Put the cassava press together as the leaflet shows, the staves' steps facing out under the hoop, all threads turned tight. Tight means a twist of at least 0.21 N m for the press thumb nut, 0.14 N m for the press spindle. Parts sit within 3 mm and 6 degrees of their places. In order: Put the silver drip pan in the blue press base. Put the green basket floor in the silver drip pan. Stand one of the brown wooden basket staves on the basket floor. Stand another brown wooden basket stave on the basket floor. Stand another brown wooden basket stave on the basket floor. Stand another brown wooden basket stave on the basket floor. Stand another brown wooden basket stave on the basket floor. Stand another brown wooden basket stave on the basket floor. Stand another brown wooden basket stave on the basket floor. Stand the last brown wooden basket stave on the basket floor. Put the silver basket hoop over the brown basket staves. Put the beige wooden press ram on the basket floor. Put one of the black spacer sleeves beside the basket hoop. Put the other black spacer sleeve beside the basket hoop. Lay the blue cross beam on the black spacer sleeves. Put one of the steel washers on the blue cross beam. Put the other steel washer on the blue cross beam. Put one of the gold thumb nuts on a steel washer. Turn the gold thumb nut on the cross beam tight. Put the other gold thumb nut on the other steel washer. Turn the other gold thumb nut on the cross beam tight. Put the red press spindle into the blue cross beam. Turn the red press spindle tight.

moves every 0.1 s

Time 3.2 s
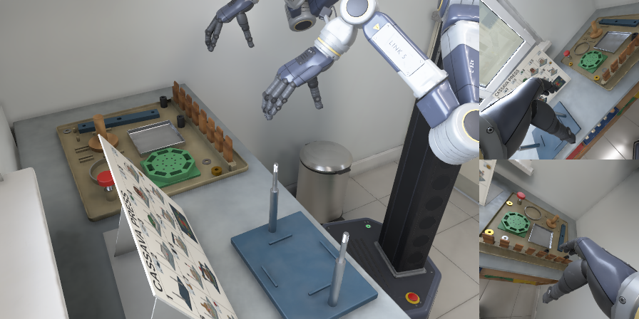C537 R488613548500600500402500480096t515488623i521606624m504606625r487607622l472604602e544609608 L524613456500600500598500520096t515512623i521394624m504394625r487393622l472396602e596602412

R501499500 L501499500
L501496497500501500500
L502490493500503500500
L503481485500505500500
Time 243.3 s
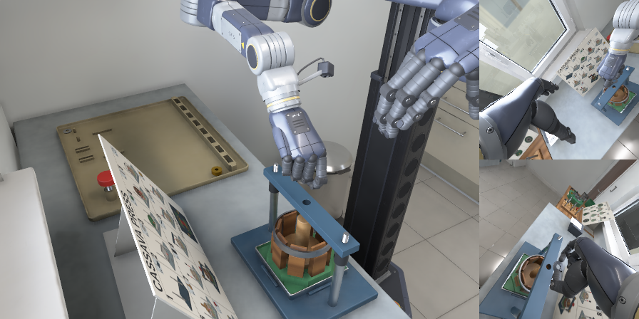C537 R526622399501600498542498409011t518528607i518564608m506545563r490542556l478542551e474568495 L552563361500600500599500514096t515512623i521394624m504394625r487393622l472396602e627568380

R529501448499496500500e535511450
R528501450499497500500e539512454
R523503459499497501500e537512463
R517506470e531510473
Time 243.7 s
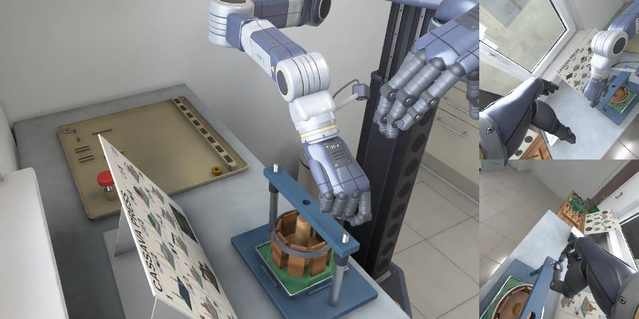C537 R538623379501600498547498412011t518528607i518564608m506545563r490542556l478542551e491572475 L552563361500600500599500514096t515512623i521394624m504394625r487393622l472396602e627567380

R508511484499499500500
R501515496
R498510501
hold
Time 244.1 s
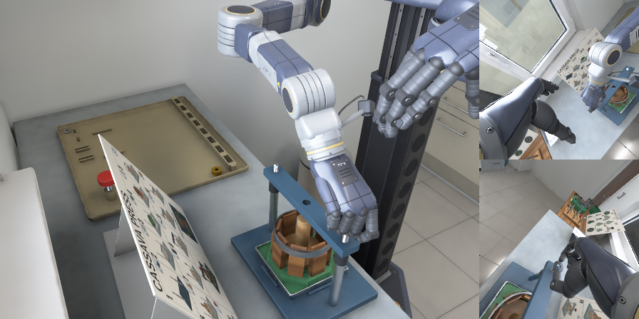C537 R540627376502600498548497412011t518528607i518564608m506545563r490542556l478542551e495576471 L552563361500600500599500514096t515512623i521394624m504394625r487393622l472396602e627567380

hold
hold
hold
hold
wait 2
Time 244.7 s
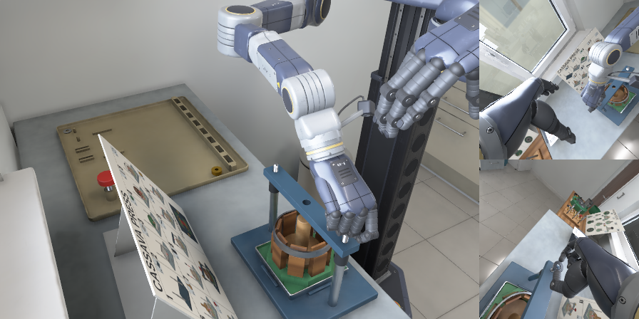C537 R539627376502600498547497412011t518528607i518564608m506545563r490542556l478542551e495576471 L552563361500600500599500514096t515512623i521394624m504394625r487393622l472396602e627567380

hold
hold
R500499503
hold
R500499502
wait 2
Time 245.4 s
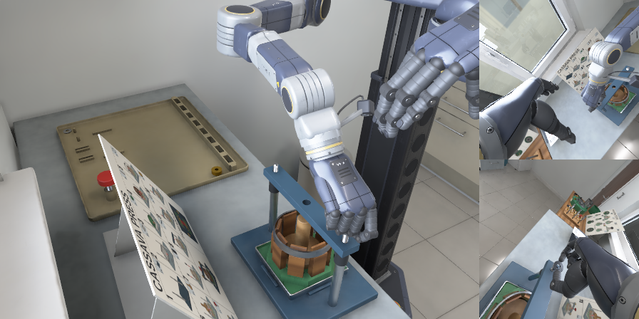C537 R539627376502600498547497412011t518528607i518564608m506545563r490542556l478542551e495576472 L552563361500600500599500514096t515512623i521394624m504394625r487393622l472396602e627567380

R500502501
R500505501
R501506502
R500505502
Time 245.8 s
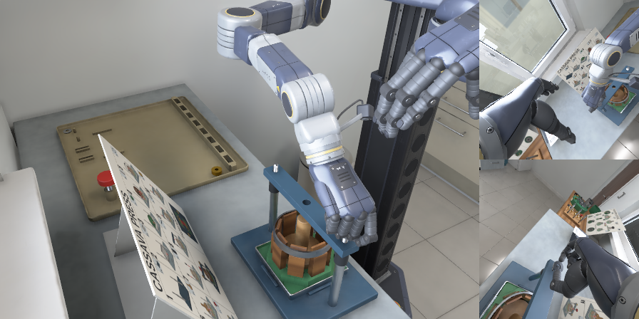C537 R540629376502600498547497412011t518528607i518564608m506545563r490542556l478542551e495577471 L552563361500600500599500514096t515512623i521394624m504394625r487393622l472396602e627567380

R500506502
R500508502
R500508502t499504497r500501500
R500506501
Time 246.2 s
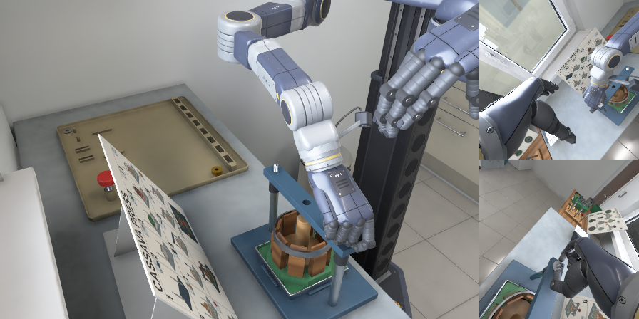C537 R539633376502600498547497412011t518528607i518564608m506545563r490543556l478542551e495579471 L552563361500600500599500514096t515512623i521394624m504394625r487393622l472396602e627567380

R500503501
R501501502
hold
hold
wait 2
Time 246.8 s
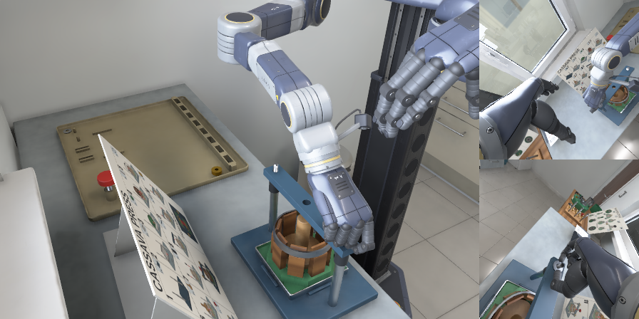C537 R539634376502600498547497412010t517529606i518564608m506545563r490543556l478542551e495579471 L552563361500600500599500514096t515512623i521394624m504394625r487393622l472396602e627567380

Rt500502499i501496499
R501501502t500501500i500499500
Rt500499500i500501500
Rt500497500i500502500
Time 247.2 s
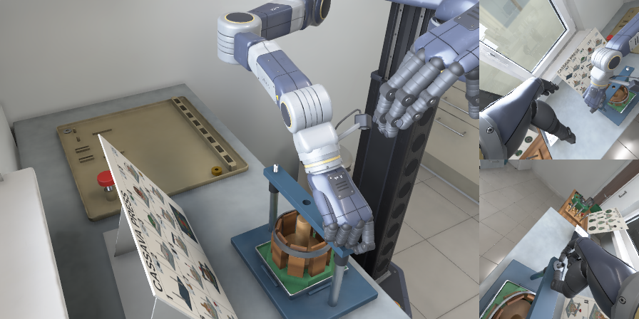C537 R539634376502600498547497412011t517529606i518564608m506545563r490543556l478542551e495580471 L552563361500600500599500514096t515512623i521394624m504394625r487393622l472396602e627567380

Rt500496500i500504500
R500498502t499495500i499505500
R499492502t499493501i498508500m500499505r500498503l500498504
R498485502t500496500m500498507r500497504l500499503
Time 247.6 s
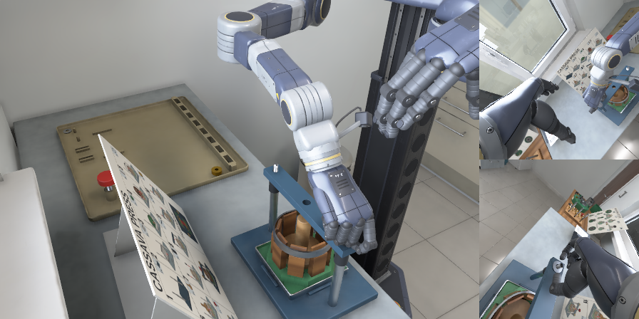C537 R539632376502600498547497412021t516522607i517571608m506544565r490542558l478541553e495579471 L552563361500600500599500514096t515512623i521394624m504394625r487393622l472396602e627568380

R491484508500502500500t500499500i499503500m500498507r500498506l501498506e493489505
R482487515500505501500m500500506r500499503l501500503e484486513
R471493523500509500500t500501500i500499500m500501504r500500502l500500503e475487522
R462497529499512500500m500501503r500500502l500500502
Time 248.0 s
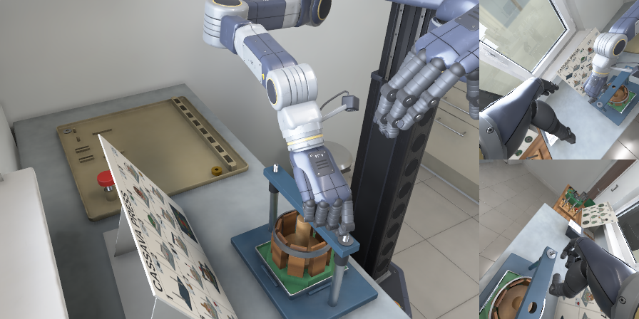C537 R529628383501600498538497408021t516522606i517572608m506543573r490540562l478540557e488573478 L552563361500600500599500514096t515512623i521394624m504394625r487393622l472396602e627567380

R455499533500513500500
R453499534500513500500r500500502e472490536
R453499535500514500500r500500502l501500501e476487537
R454499535500514500500r500500502e479488539
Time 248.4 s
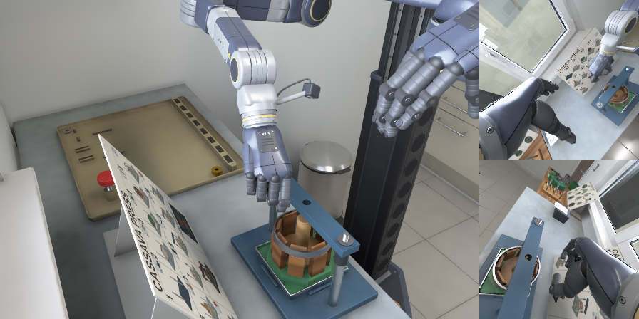C537 R508627398500600497518497402020t516522606i517572608m506543574r490540565l479540559e474568495 L552563361500600500599500514096t515512623i521394624m504394625r487393622l472396602e627567380

R454501535500514500500e482492539
R454503535501514500500l500499501e485495538
R454507534501514500500e488496537
R454511534500513500500e491497534
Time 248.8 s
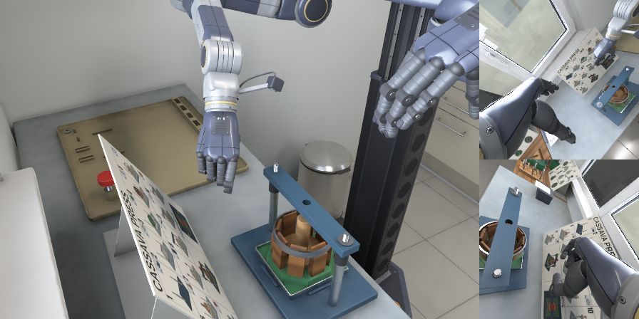C537 R488630412500600497497497400020t516522606i517572608m506543574r490540566l479539560e467565512 L552563361500600500599500514096t515512623i521394624m504394625r487393622l472396602e627568380

R455516533500513500500
R457520532500513500500
R462520529500511500500e496505524
R467517525500510501500e498503519
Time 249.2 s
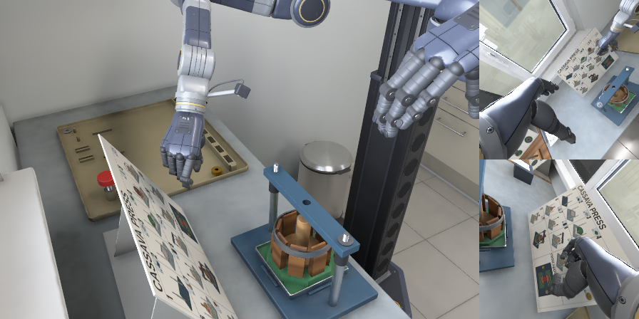C537 R469638425499600497478497402020t516522606i517572608m506543574r490540566l479539560e464566526 L552563361500600500599500514096t515512623i521394624m504394625r487393622l472396602e627568380

R476512519500507501500
R485508513500504500500
R493503506500503500500
R498500502
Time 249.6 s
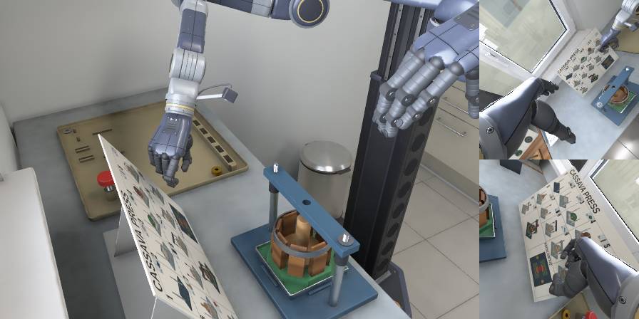C537 R463641429499600497472497404020t516522606i517572608m506543574r490540566l479539560e464568531 L552563362500600500599500514096t515512623i521394624m504394625r487393622l472396602e627568380

hold
hold
hold
hold
Le490508495
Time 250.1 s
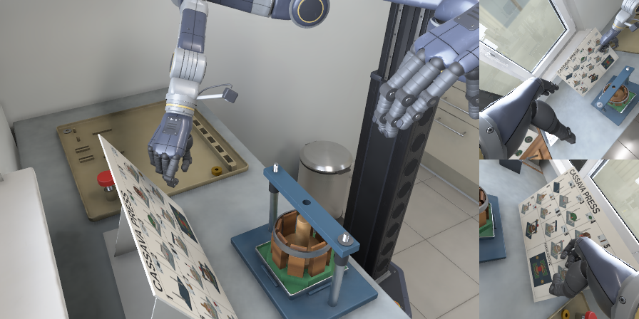C537 R463641429499600497472497404020t516522606i517572608m506543574r490540566l479539560e464568531 L552563361500600500599500514096t515512623i521394624m504394625r487393622l472396602e627568380

Le480516491
Le474519490
Le474518492
Le476513494
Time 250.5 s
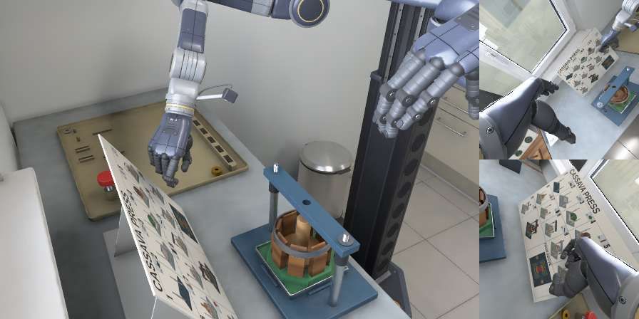C537 R463641429499600497472497404020t516522606i517572608m506543574r490540566l479539560e464568531 L552563361500600500599500514096t515512623i521394624m504394625r487393622l472396602e618575376

hold
hold
hold
B500498499
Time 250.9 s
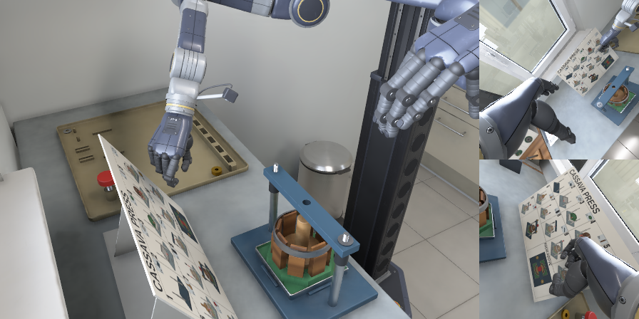C537 R463641429499600497472497404020t516522606i517572608m506543574r490540566l479539560e464568531 L552563362500600500599500514096t515512623i521394624m504394625r487393622l472396602e615577375

B499489498
B497476496
R498500505 B495462493
B494452490
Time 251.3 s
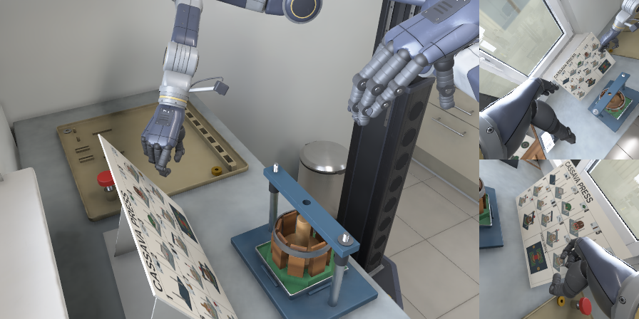C537 R456641441498600497470497405020t516522606i517572608m506543574r490540566l479539560e459568542 L544563372500600501599500513096t515512623i521394624m504394625r487393622l472396602e608577383

B494445489
B493441488
B493442489
B494448490
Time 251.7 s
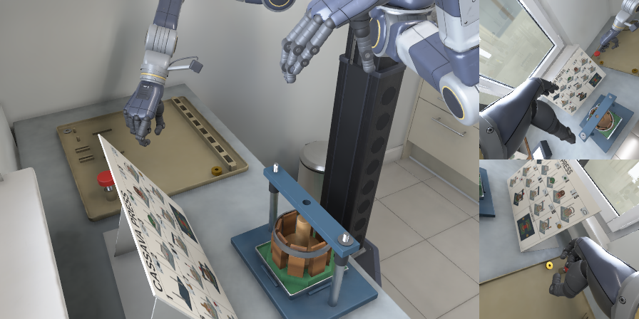C537 R442641466499600497467497406020t516522606i517572608m506543574r490540566l479539560e448568568 L528562395501600500600500509096t515512623i521394624m504394625r487393622l472396602e591577405

B495456491
B496466493
B497480496
hold
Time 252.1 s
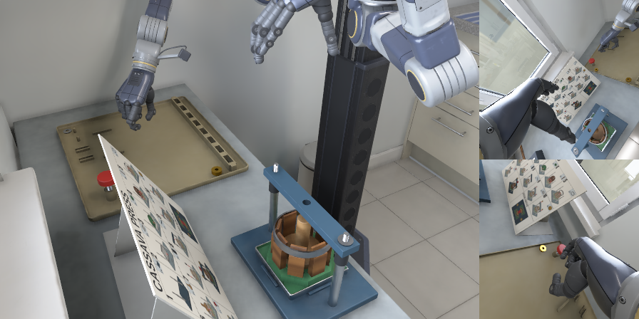C537 R433641483499600496465496406020t516522606i517572608m506543574r490540566l479539560e442568584 L517562410501600499600499507096t515512623i521394624m504394625r487393622l472396602e582577418

hold
hold
hold
R499499504500500500500
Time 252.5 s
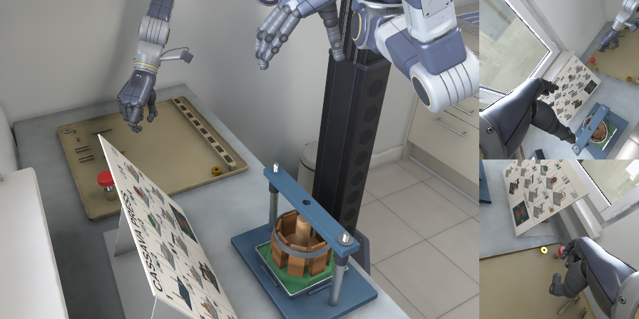C537 R435641481498600497465497406020t516522606i517572608m506543574r490540566l479539560e442568583 L519563407500600500600500508096t515512623i521394624m504394625r487393622l472396602e582577418

hold
hold
hold
hold
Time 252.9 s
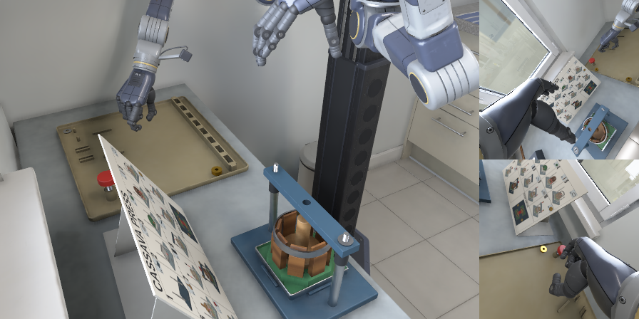C537 R434641482498600497465497406020t516522606i517572608m506543574r490540566l479539560e442567584 L518563409500600500600500507096t515512623i521394624m504394625r487393622l472396602e582577418

hold
hold
hold
hold
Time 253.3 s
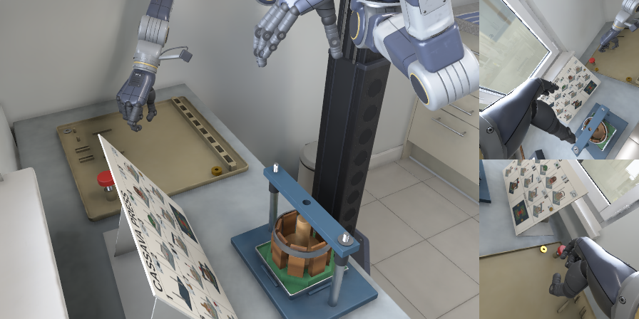C537 R434641482498600497466497406020t516522606i517572608m506543574r490540566l479539560e442567584 L518563408500600500600500507096t515512623i521394624m504394625r487393622l472396602e582577418

hold
hold
R494502504500502500500
R485504508500504500500
R473508512500507500500
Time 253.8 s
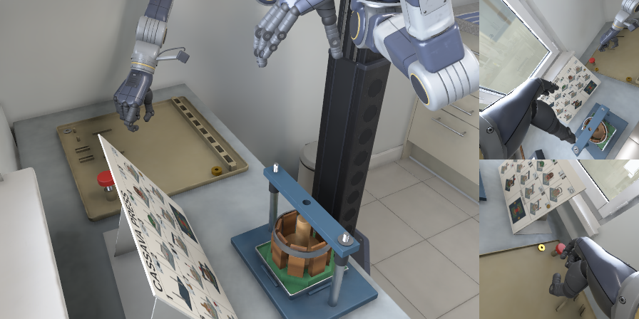C537 R431642483498600498463497407020t516522606i517572608m506543574r490540566l479539560e442568585 L518563408500600500600500507096t515512623i521394624m504394625r487393622l472396602e582577418

R463512516500509500500e499510506
R455515520500511500500e499512506
R450516522500513500500e499514505
R449516524499513500500e499515504
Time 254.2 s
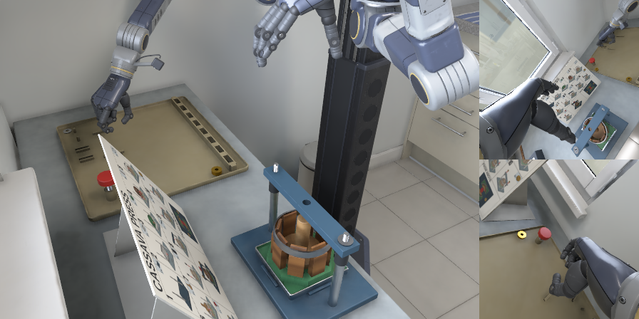C537 R412649491498600498448498415020t516522606i517572608m506543574r490540566l479539560e441573588 L518563408500600500600500507096t515512623i521394624m504394625r487393622l472396602e582577418

R450516526499513500500e500514505
R452517530500514501500e500514504
R455517534500514501500e500514505
R458516539500513500500e501516508
